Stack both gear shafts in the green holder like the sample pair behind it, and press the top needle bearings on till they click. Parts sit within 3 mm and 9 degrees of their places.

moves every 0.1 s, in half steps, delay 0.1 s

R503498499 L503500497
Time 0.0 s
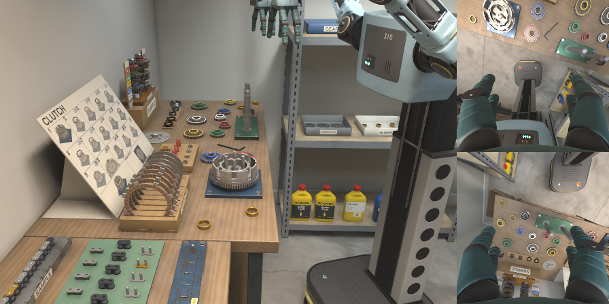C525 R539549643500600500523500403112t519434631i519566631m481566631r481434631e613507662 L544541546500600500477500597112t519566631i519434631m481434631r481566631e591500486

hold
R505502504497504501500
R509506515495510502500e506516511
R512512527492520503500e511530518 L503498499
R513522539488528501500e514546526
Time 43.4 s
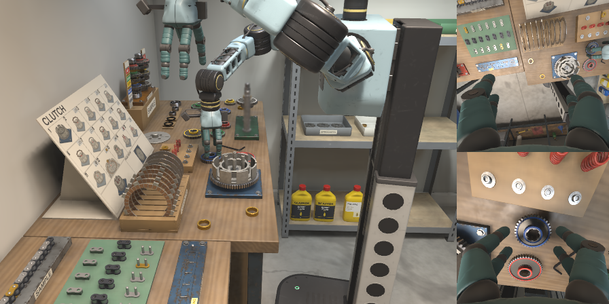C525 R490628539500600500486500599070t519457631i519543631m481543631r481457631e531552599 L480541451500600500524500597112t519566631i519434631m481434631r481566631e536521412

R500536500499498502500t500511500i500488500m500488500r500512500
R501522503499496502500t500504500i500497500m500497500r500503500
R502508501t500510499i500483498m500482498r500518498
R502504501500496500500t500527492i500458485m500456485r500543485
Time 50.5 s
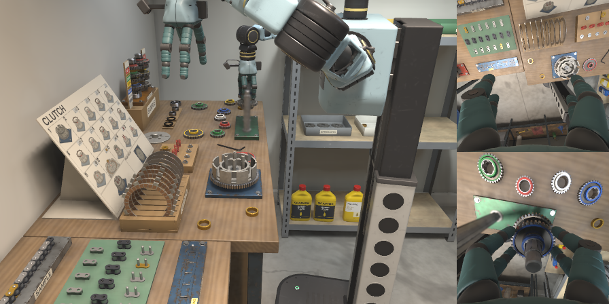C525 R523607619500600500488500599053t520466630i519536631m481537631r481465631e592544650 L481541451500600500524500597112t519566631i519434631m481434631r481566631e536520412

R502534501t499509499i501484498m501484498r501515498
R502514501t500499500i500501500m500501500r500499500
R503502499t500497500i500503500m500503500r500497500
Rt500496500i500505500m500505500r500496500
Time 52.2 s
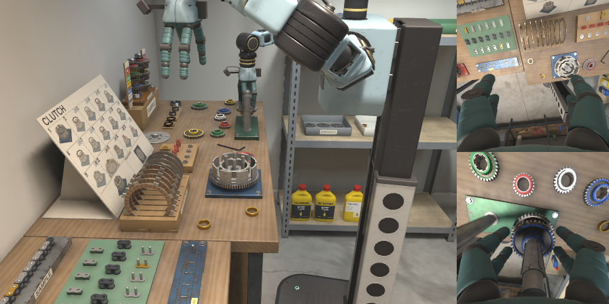C525 R523612619500600500488500599070t518457631i519543631m481543631r481457631e592545650 L480541452500600500524500597112t519566631i519434631m481434631r481566631e536521412

R502458501e504486500 Le499498502
R503420499e504480500
R503392499t500496500i500504500m500504500r500496500e504476500
R499378497500498500500e498476499
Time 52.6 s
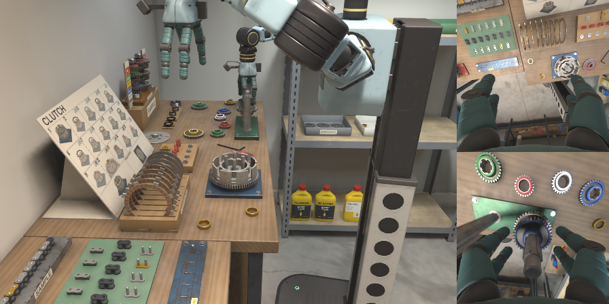C525 R523603619500600500488500599071t518456631i519543631m481543631r481457631e593542650 L480541452500600500524500597112t519566631i519434631m481434631r481566631e536520412

R494388495500496500500i500504500m500504500e484476497
R473428483500492500500e459478494
R449474472500486500500e433480489
R422520458500480500500e407482482
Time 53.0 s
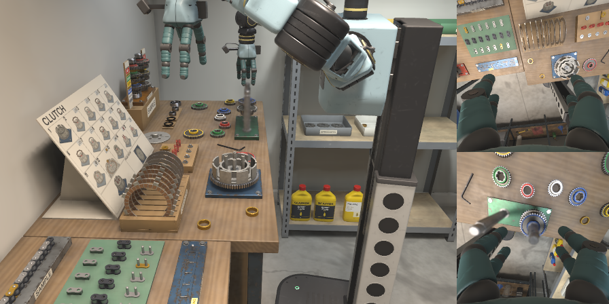C525 R520589617500600500485500599077t518453631i519547631m481547631r481453631e589539650 L481541452500600500524500597112t519566631i519434631m481434631r481566631e536520412

R405550448500476500500
R397568442500474500500
R393580440500472500500
R393584440499472502500
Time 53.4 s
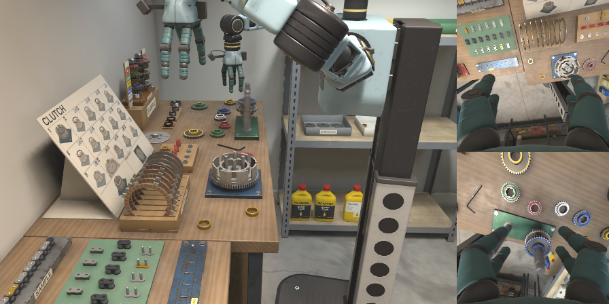C525 R505598610501600500472500596078t518453631i519547631m481547631r481453631e572538645 L480541452500600500524500597112t519566631i519434631m481434631r481566631e536521412

R393588440498472504500
R395588441500472504500
R395590441500472504500
R395588441501472503500
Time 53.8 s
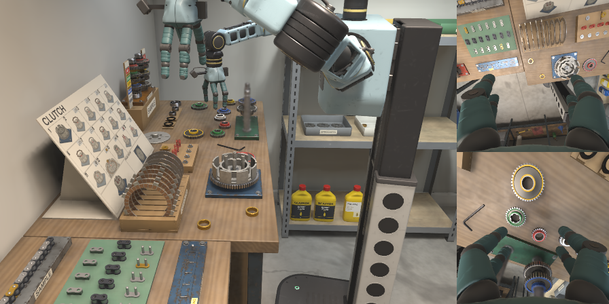C525 R488611601501600500459500591078t518453631i519547631m481547631r481453631e555542636 L480541452500600500524500597112t519566631i519434631m481434631r481566631e536521412

R399586443501474503500
R414576452498478504500
R438562463500484504500
R463540479
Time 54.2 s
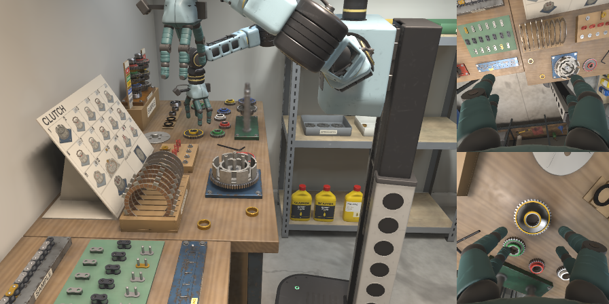C525 R474623593501600500448501585078t518453631i519547631m481547631r481453631e542549622 L480541451500600500524500597112t519566631i519434631m481434631r481566631e536521412

hold
R495508498499498502500
hold
hold
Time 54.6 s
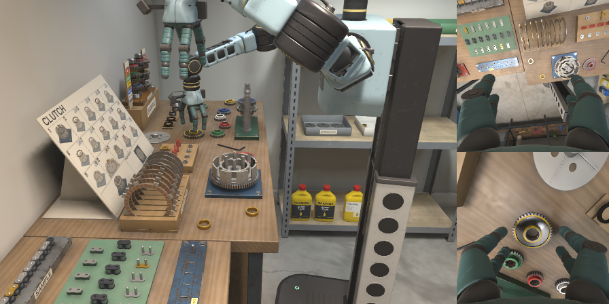C525 R472626592500600500446500584078t518453631i519547631m481547631r481453631e541551620 L480541451500600500524500597112t519566631i519434631m481434631r481566631e536521412

hold
R502518501e495502491
R504534500
R504548500
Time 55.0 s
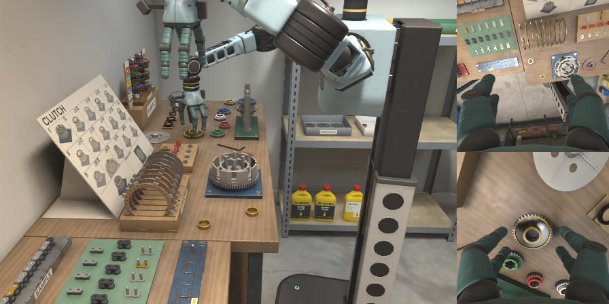C525 R472628591500600500446500584078t518453631i519547631m481547631r481453631e540551619 L480541451500600500524500597112t519566631i519434631m481434631r481566631e536520412

R504550500t500505500i500494500m500494500r500507500
R502538501499496502500t500504500i500493500m500493500
Rt500520498i500469496m500469496r500531496
R504508502499496502500t500504500i500495500m500501500r500501500
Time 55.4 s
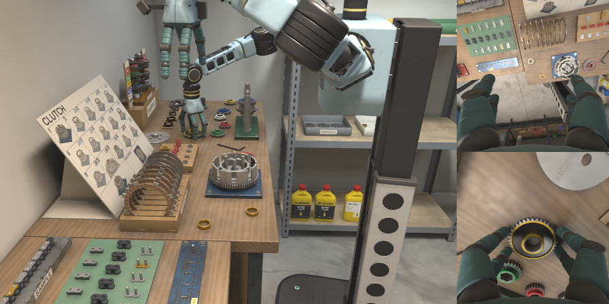C525 R471634591500600500445500584067t518458631i519541631m481542631r481458631e540554618 L480541451500600500524500597112t519566631i519434631m481434631r481566631e536520412

R504504502t500512499i500481498m500480498r500521498
R504504502500498500500t500530494i500455486m500454486r500547486
Rt500545483i500436465m500435465r500564465
Rt500545482i500435462m500434462r500565462
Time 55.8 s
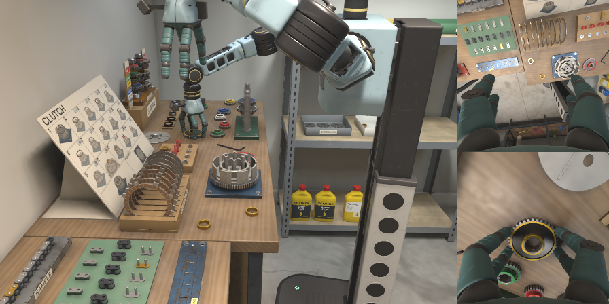C525 R472634591500600500444500583063t519461631i519540631m481541631r481460631e540554618 L480541451500600500524500597112t519566631i519434631m481434631r481566631e536520412

Rt499543484i500437464m500436464r500563464
Rt499539486i500439469m500439469r500560469
Rt499537489i500442473m500441473r500557473
Rt499535490i500444475m500443475r500555475
Rt498534490i500445476m500445476r500554476
R504500502t498533491i500446478m500446478r500553478
R506484505
R516464509500498500500i500447478
R538432522500494500500
